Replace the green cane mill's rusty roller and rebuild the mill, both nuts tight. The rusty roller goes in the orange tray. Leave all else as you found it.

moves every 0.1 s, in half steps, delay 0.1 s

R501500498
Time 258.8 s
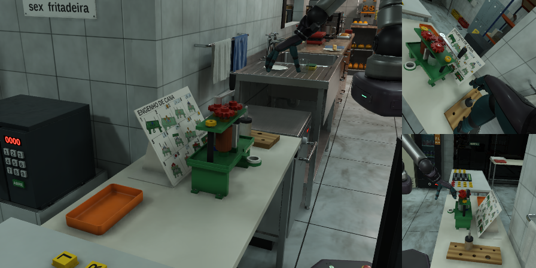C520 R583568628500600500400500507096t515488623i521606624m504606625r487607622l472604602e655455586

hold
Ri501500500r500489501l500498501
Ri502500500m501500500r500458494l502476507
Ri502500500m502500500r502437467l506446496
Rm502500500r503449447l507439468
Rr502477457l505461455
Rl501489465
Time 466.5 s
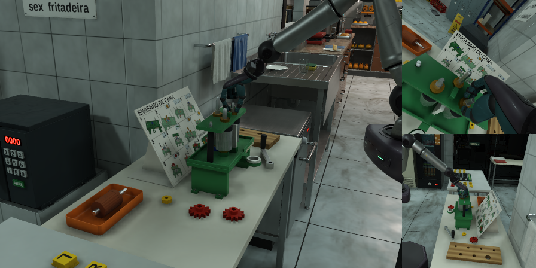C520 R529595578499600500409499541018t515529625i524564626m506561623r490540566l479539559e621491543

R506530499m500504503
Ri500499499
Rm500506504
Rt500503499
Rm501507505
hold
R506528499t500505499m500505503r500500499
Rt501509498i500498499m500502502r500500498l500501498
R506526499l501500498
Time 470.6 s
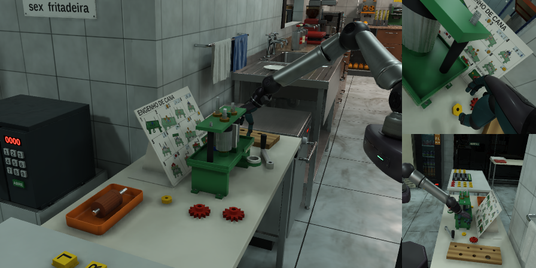C520 R542639622500600500400500509050t515514624i524579626m506579626r490540566l478539560e634538592

R504564512500494500500
R503536507
R502516501
R502506501502500501500
R501500498
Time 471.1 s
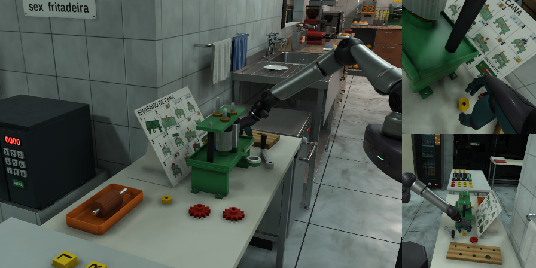C520 R542650624500600499400500506050t515514624i524579626m506579626r490540566l478539560e634546594

hold
hold
R501508498t500506500i500495500m500494500
R501516498
R501526498i500494500m500494500
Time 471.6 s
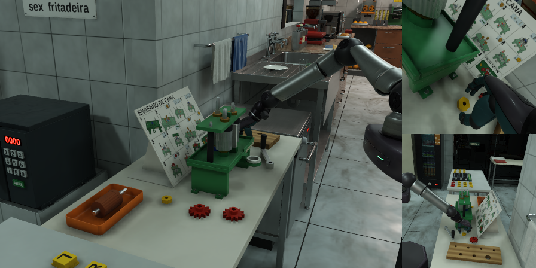C520 R542651624500600500400500506045t515517624i524577626m506576626r490540566l478539560e634546594

R502528497t500504500i500494500m500494500
R502522497t500504500i500494500m500494500
Rt500504500i500494500m500494500
Rt500504500i500494500m500494500
Rt500499500i500494500m500499500
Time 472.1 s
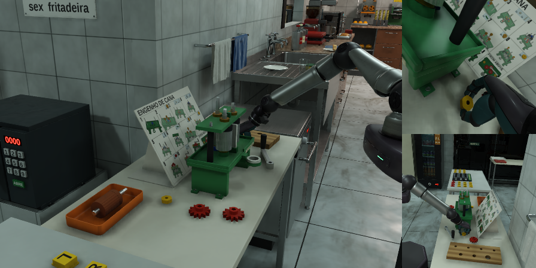C520 R542655624500600500400500506030t515522625i524567626m506568626r490540566l478539560e633550595

Ri500494500
Rt501509498i499497499m500496498r500500499l501500499
R503498499t502518496i499495498m500492497r500500497l501500497
R503492499t502515497i499497498m500494498
R501474498t501514497i499495498m499493498r500500497l501500497
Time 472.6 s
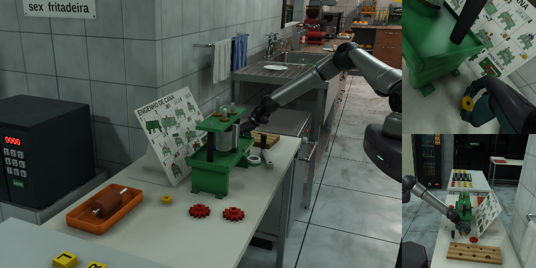C520 R542655624500600500400500506028t515523624i524565625m507566625r490540564l479539558e633550595

R501452498t501515497i499494498m499492497r500500497l501500497
R500426496500494500500i499493498r500500497
R500404493500488500500r500500497l500500498
R497382486500482500500r500500497l500500498
R493366481500476500500
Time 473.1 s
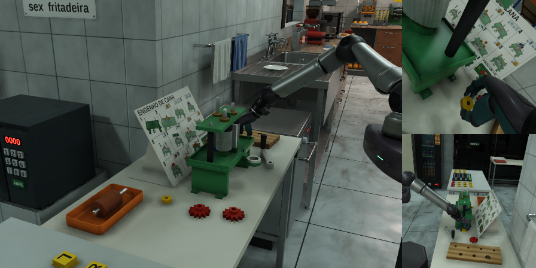C520 R542642623500600500400500502027t515523624i524565625m506566625r491540560l479539554e635541593

R491354477500470500500r500501498l500501498
R490350475500466500500t501516496m500492497
R491348477500464500500t501517496i499492498m500491497r499501498e517452480
R492348476500462500500t501519495m500490497r499501499l500501499
R491352470500462500500t501520495i499491498
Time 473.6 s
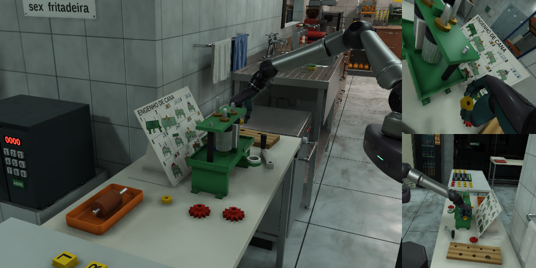C520 R540614619500600500402500480027t515523624i524565625m506566625r490541557l479540552e639530589

R485358460500462500500m500490496r500502499l500501499
R480378439498462499500l500501499
R473402421498464499500m499489496
R471436408498468499500
R471464405500474500500
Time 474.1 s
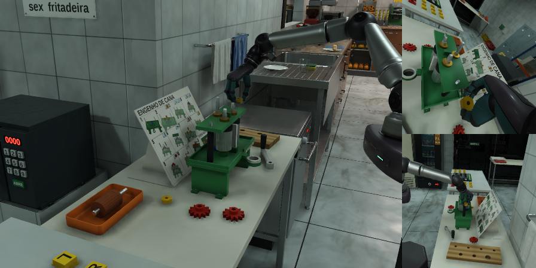C520 R536592608500600500410500457027t515523624i524564625m506566625r490543556l478542551e636522585

R476488418500480500500
R484500440
R491502463
hold
hold
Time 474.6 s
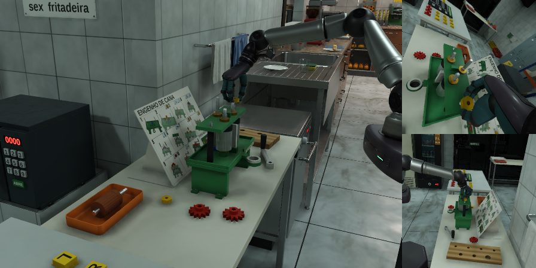C520 R532591597500600500414500449027t515523624i524564625m506566625r490543556l478542551e634520583

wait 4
R502498497
R503498495
hold
hold
hold
R502502497501500503500
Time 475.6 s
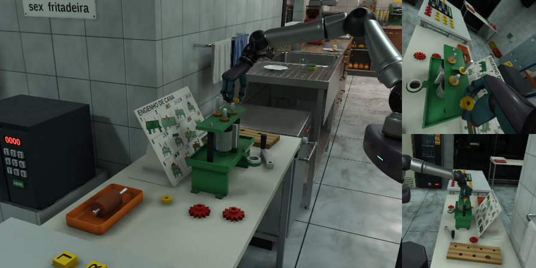C520 R532591597500600500414500449027t515523624i524564625m506566625r490543556l478542551e634520583

R500506496501500506500
R500510496
R502512497
R502514497
R502514497500506500500
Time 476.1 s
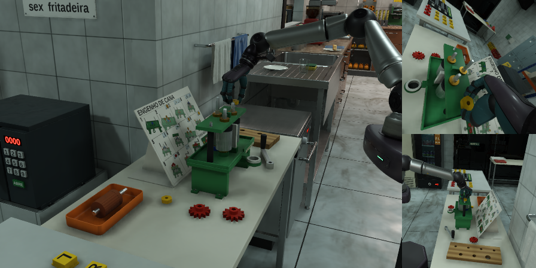C520 R532593596498600500414498449027t515523624i524564625m506566625r490543556l478542551e635521584

R501510498499542502500
R501506498499584502500
R502500497497618501500t501517496i498493498m500491496
R502502497497634501500t501514497i498495498m501492497
R504502498497628501500t502515497
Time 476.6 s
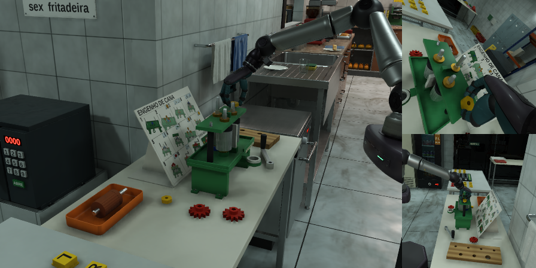C520 R531595596499600500400499497027t513524624i524564625m506567625r490543556l478542551e635507572

R506500499499618502500t504517496i499494498m500490496e414400335
R506498499501602503500t505519496i499492498m499488496e414430349
R506496499501572503500t506519495m499487495
Ri498490497
hold
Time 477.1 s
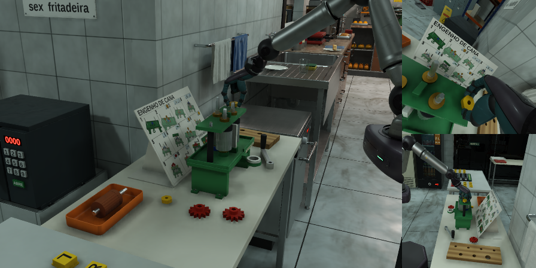C520 R531595596498600501416498554026t513525624i524565625m506568626r490543556l478542551e622494550

R507498497500506500500
R505498496
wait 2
Rt502512497i499492498m500490497
R500496496t501504499i500498499m500497499
R476496489t500499500i500501500m500501500
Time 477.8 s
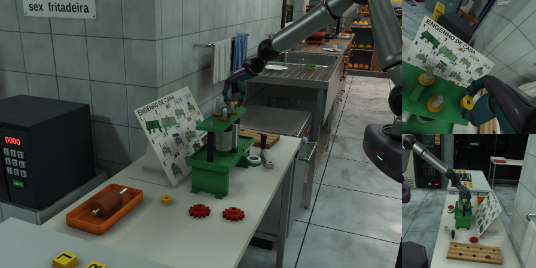C520 R531594597497600501419497558027t514525624i524567626m506569626r490543556l478542551e621493547

R449494486t500496500i500503500m500503500
R433496500t500495500i499506500m500505500
R433498523t501494500i500510500m500508500r500498504l500499501
R455500547t501495500i500507500r500499504l501498505
R483500560t500496500r500500505l500498504
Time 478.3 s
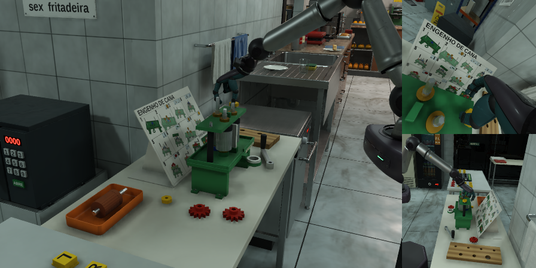C520 R522594597498600500419498558045t516515624i523575626m506575626r490541558l478541551e615496547

R515498557r500499505l501499506
R543500547t495502500r500499505
R560500525t490502500r500498503l501500504
R569502497r500500502l500500502
R555506466t485488501
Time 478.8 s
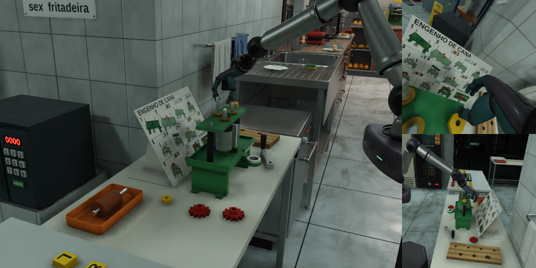C520 R526593606497600501419497559030t520532622i524577626m506577626r490540565l479539559e618497552

R531506441t488479502
R493504436t495477502
R463504447t502484501
R447500478t505492501
R447500509t506498501
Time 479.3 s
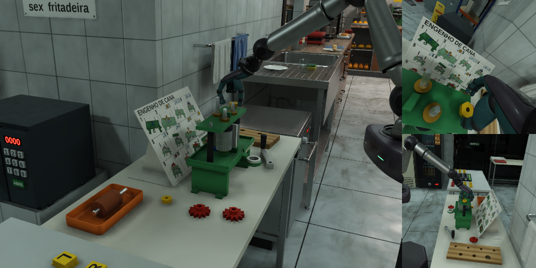C520 R525594597498600501418498558056t509505624i524577626m506577626r490540566l479539559e616495547

R465498537t506503501
R485500552t504508500m500499499
R515500555t501513500
R541500548t496515500
R559500526t492515499
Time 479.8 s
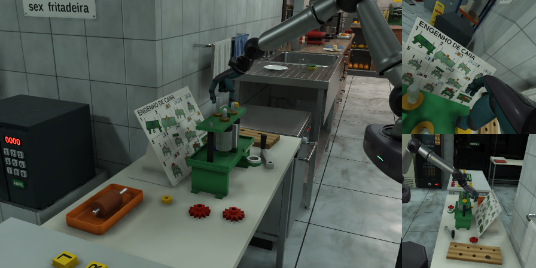C520 R521594602497600500419498558054t530507624i524577626m506576625r490540566l479539559e614499552

R566500504t485514499
R555500481t478510500
R536502466t473503500
R509502463t471495501
R483502470t471491501
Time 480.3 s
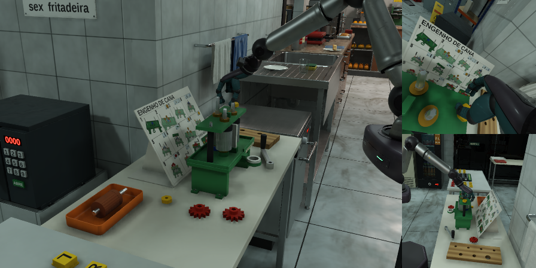C520 R527594598497600500419497558037t526524623i524577626m506576625r490540566l479539559e618495547

R462502497t476492499
R452502519t480498498
R464502546
R484502561t490510498
R515502565t491517498
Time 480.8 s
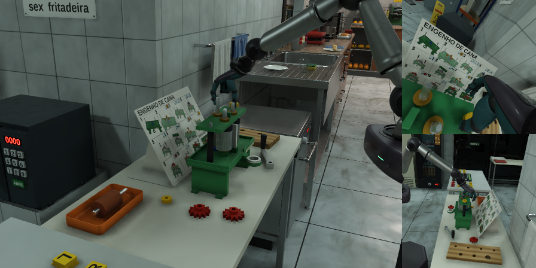C520 R521594598498600500419498558060t511501624i524577626m506576625r490540566l479539559e613497548

R545502560t489521498
R567502536t484516497
R573504504t484503498
R547500464t500497501
R519500445t510494503e513480473
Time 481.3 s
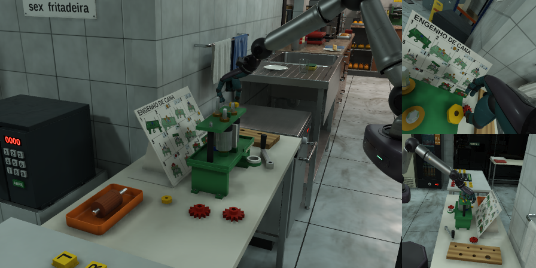C520 R529595604497600500419498558038t503524622i524577626m506576625r490540566l479539559e618496551

R486500444t512493503
R463500455
R447500478t513499501
R442500505t513505501
R457500537t509508500
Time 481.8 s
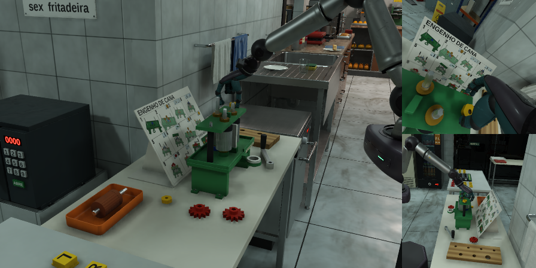C520 R524595597498600500418498558050t517511625i524577626m506576625r490540566l479539559e615496548

R481500555t504508499
R515498555t501505499
R541498543t497504499
R557500518t494500500
R563502491t492495501
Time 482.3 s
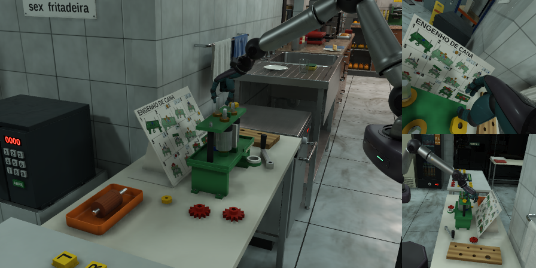C520 R523595605497600500419497558035t525526623i524577626m506576625r490540566l479539559e614499553

R550504463t490488502
R528504442t492482503
R496506436t497476504
R466506442t504475503
R446504470t511484501
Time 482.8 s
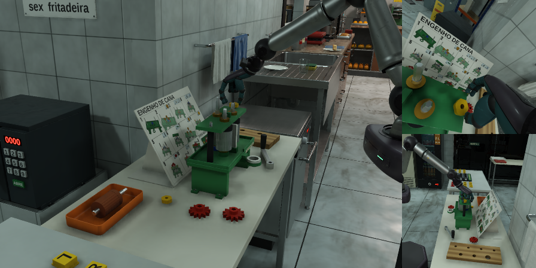C520 R528595598498600501418498558051t506510624i524577626m506576625r490540566l479539559e617495548

R443500504t511496500
R462498537t507501500
R485498552t502508501
R516498553t499511500
R540498545t494514500
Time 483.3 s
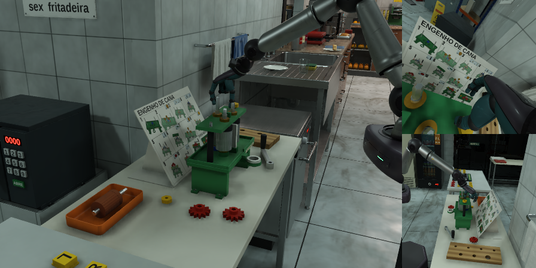C520 R520595601498600500418498558055t523506625i524577626m506576625r490540566l479539559e613499550

R560500525t492511500
R568502498t486503500
R555506466t486493501
R532508442t487484502
R508506432t494479503
